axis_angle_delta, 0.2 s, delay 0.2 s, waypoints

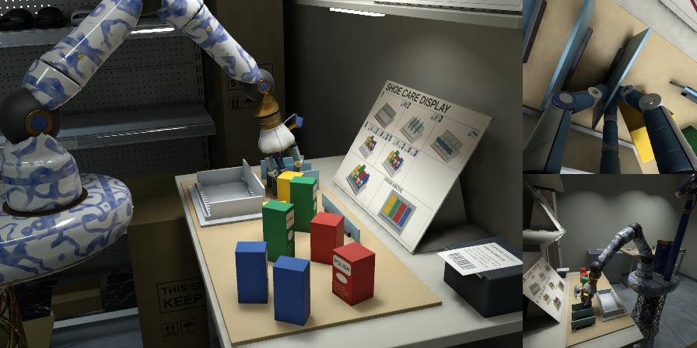R 619 34 911, 26 -5 -97, -18 -98 0, 1, tips 0 -11 147, 6 5 146, -6 5 146. Base. Camera 62 -1067 1388, 38 86 -35, 91 -42 -4

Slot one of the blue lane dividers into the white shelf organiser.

position: -0.3 0.0 3.5; rotation: 0.57 -0.35 0.75 0.7; gripper: 0.0; thumb: 0.0 1.4 -0.8; index: -1.4 -1.0 -1.0; middle: 1.3 -1.1 -0.9
base: 0.0 0.0 0.0
